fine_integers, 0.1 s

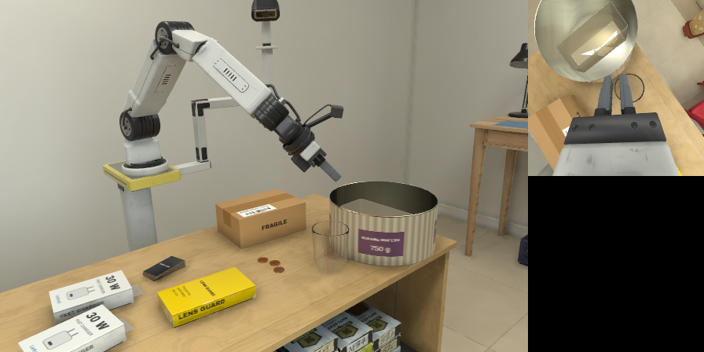R 697 198 1086, 36 58 -73, 86 -51 2, 11. Camera 1292 -418 1339, -78 56 -28, 60 80 -5
69724,19793,108570,-22850,-13183,-9164,1067

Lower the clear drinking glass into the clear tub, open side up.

69611,19721,107670,-22699,-13361,-9106,2600
